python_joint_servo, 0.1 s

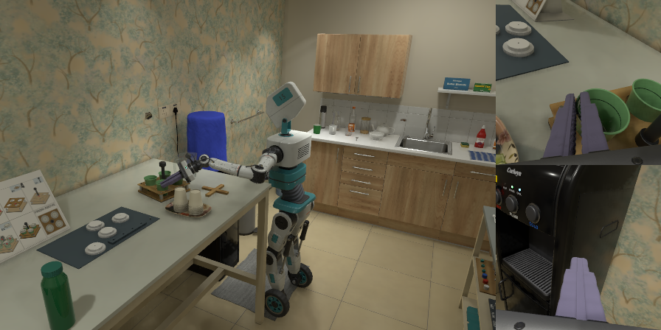R joints 57 60 -124 82 -112 -47 2, 488 -270 777, 72 63 -28, 66 -75 0, 0. L joints 92 113 -81 94 49 -49 -112, 362 834 1159, 54 72 -44, 84 -44 33, 7. Torso joints 395. Base. Camera -999 2051 1920, 52 -78 -34, -83 -56 2
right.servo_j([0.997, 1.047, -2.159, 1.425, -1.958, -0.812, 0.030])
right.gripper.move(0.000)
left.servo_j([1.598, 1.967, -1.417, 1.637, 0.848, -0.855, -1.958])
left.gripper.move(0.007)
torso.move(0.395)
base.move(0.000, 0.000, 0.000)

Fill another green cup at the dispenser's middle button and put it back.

left.gripper.move(0.000)
